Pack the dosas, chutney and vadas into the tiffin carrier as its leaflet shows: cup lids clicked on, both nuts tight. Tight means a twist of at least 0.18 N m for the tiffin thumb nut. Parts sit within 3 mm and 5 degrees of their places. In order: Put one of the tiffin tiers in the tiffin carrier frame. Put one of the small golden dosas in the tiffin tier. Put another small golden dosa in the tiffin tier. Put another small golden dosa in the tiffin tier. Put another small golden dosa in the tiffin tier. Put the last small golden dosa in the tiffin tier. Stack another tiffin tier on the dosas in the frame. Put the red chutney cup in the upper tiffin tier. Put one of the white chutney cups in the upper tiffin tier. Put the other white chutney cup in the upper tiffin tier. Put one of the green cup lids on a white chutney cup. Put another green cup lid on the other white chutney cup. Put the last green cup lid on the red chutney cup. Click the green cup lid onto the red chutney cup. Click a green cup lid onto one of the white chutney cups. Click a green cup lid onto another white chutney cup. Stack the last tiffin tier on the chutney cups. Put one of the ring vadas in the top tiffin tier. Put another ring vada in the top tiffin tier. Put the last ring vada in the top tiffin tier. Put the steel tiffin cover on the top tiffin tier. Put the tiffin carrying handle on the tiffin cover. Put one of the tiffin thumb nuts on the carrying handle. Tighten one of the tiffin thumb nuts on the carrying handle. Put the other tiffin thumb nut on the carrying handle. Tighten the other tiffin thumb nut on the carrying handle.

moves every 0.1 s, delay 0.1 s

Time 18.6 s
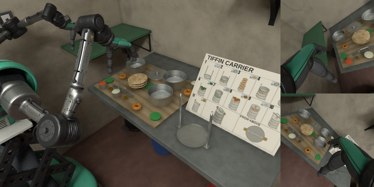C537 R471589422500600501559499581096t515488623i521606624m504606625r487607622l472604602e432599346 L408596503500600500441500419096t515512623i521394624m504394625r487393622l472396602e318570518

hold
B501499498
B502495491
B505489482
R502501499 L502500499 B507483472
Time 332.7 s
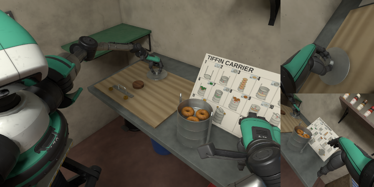C537 R556606331514592536534461586096t515488623i521606624m504606625r487607622l472604602e468600275 L510665529509600502403509479019t515471624i524437625m506438625r490460562l479461556e424591472

L501461493m500506498r500500497l500500498
L503457481t502484495i498509498m500506498l500500498e474495502
L506462466t502482494i498510497m500507497r500499497l500500498e473496501
L509470454500499500500t502480494i498511497m500508497l500499498
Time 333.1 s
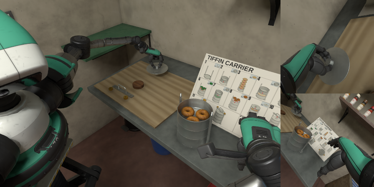C537 R556605331514592536534461586096t515488623i521606624m504606625r487607622l472604602e468600275 L511651524509600502403509479018t515470624i524437625m506438625r491460559l479461553e417589473

L510476449r499499498
L511478447499499500500r499499499l500499499
L510479447499498500500l500499499
L509478448
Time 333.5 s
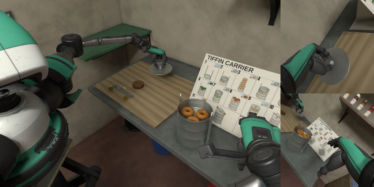C537 R556606331514592536534461586096t515488623i521606624m504606625r487607622l472604602e468600275 L515641504509600503403509477018t515470624i524437626m506438625r490459557l479460552e408586473

L510478448499499500500r500498499l500499499e498498500
L510478448499499500500e501500500
L511478447e506501501
L510480447500498500500
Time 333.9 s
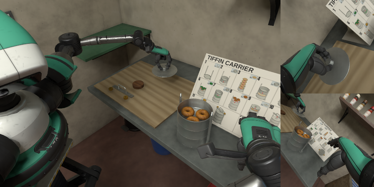C537 R556606331514592536534461586096t515488623i521606624m504606625r487607622l472604602e468599275 L519632482509600503404509475018t515470624i524437626m506438625r490457556l478459551e406584473

L511477448
L509480448
L510478448499499501500
L510478447
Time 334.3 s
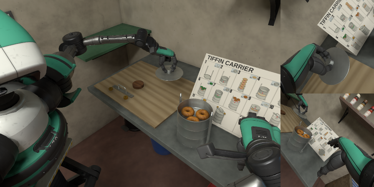C537 R556606331514592536534461586096t515488623i521606624m504606625r487607622l472604602e468599276 L523623461509600503404510473018t515470624i524437626m506438625r490457556l478459551e412584473

L510479447500499500500
L510482446500499500500
L511486446500499500500
L511492445
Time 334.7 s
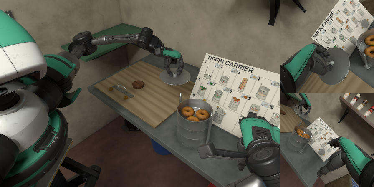C537 R556605331514592536534461586096t515488623i521606624m504606625r487607622l472604602e468599276 L528616439508600503405509471018t515470624i524437626m506438625r490457556l478459551e424585472

L511498444
L510501444
L510501444
L510501445
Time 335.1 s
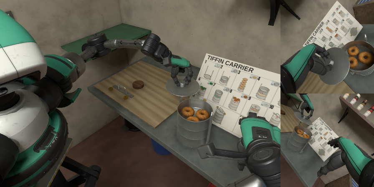C537 R556606331514592536534461586096t515488623i521606624m504606625r487607622l472604602e468599276 L533615417508600503405509471018t515470624i524437626m506438625r490457556l478459551e442586468

L510502448
L508502457e534501476
L505501470e522498484
L503499483
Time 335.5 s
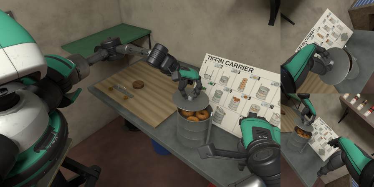C537 R556606331514592536534461586096t515488623i521606624m504606625r487607622l472604602e468599276 L537616397508600503405509471018t515470624i524437626m506438625r490457556l478459551e459588458

hold
hold
L499499500
hold
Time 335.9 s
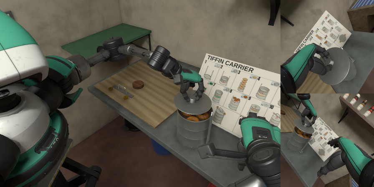C537 R556605331514592536534461586096t515488623i521606624m504606625r487607622l472604602e468600275 L537616394508600503405509471018t515470624i524437626m506438625r490457556l478459551e462588455

L499501499t502481494i498512496
L497505499
L496512499
L498519500
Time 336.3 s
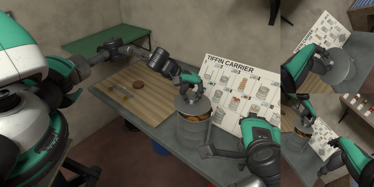C537 R556606331514592536534461586096t515488623i521606624m504606625r487607622l472604602e468600275 L536618394508600503405509471018t515470624i524437626m506438625r490457556l478459551e462588456

L502520503
L508514506
L511508508
L511503508
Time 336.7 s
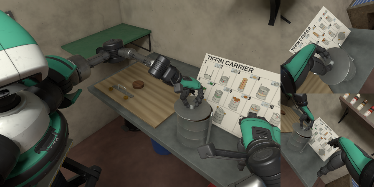C537 R556606331514592536534461586096t515488623i521606624m504606625r487607622l472604602e468600275 L538625396508600503405509471018t515470624i524437626m506438625r490457556l478459551e461590456

L507501506
hold
hold
L500499500
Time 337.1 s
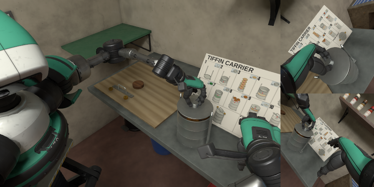C537 R556605331514592536534461586096t515488623i521606624m504606625r487607622l472604602e468600275 L541625398508600503405509471018t515470624i524437626m506438625r490457556l478459551e461591456

hold
L500500500499500499500
L500502500498500498500
L500504500498500498500
L499505500498500499500
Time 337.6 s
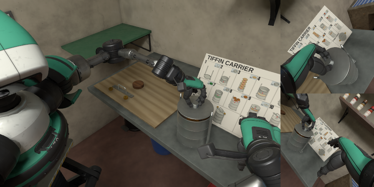C537 R556606331514592536534461586096t515488623i521606624m504606625r487607622l472604602e468600275 L541626398510599501405510471018t515470624i524437626m506438625r490457556l478459551e460591457

L499505500
L500505500
L500504500
L500502501
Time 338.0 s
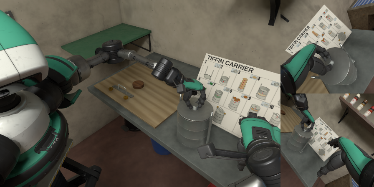C537 R556605331514592536534461586096t515488623i521606624m504606625r487607622l472604602e468600275 L541628398510599500405510471018t515470624i524437626m506438625r490457556l478459551e459592458

L500499502
hold
hold
hold
L500500500
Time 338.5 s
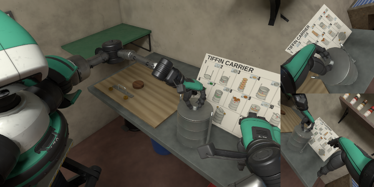C537 R556605331514592536534461586096t515488623i521606624m504606625r487607622l472604602e468600275 L541629398510599500405510471018t515470624i524437626m506438625r490457556l478459551e459592458

L500502501t502486496i498510497m500506498
Lt501495499i499503499m500502499
Lt500501500i500499500m500499500
Li500498500m500498500
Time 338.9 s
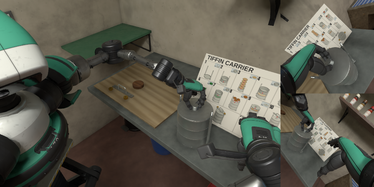C537 R556605331514592536534461586096t515488623i521606624m504606625r487607622l472604602e468600275 L541629398510599500405510471020t516472624i524436626m506438625r490457556l478459551e459592458

Lt500501500i500498500m500498500
Lt500502500i500498500m500497500
Lt500505500i500494500m500494500r500501501l500501501
Lt500509500i500493500m500491500r500501502
Lt500507500r500502506l500501504
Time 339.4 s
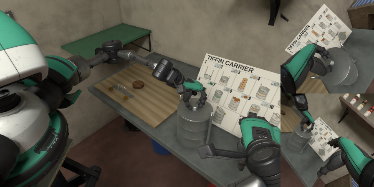C537 R556605331514592536534461586096t515488623i521606624m504606625r487607622l472604602e468600275 L541629398510599500405510471029t515475624i524431626m506432625r490457556l478459551e459592458

Lt500505500r500501504
Lt499503500r500503504l501501506
Li499500500r500501505
Ll501501504
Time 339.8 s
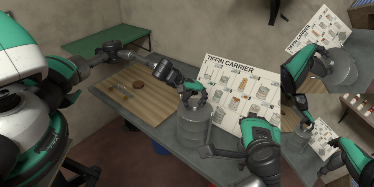C537 R556605331514592536534461586096t515488623i521606624m504606625r487607622l472604602e468600275 L541629398510599500405510471039t515481624i524427626m506427625r490460562l478460557e459592458

hold
hold
L500491500r500500501
L499480501t500498500i500504499m500502500
L497468504500499499500t500495500i500506500m500504500
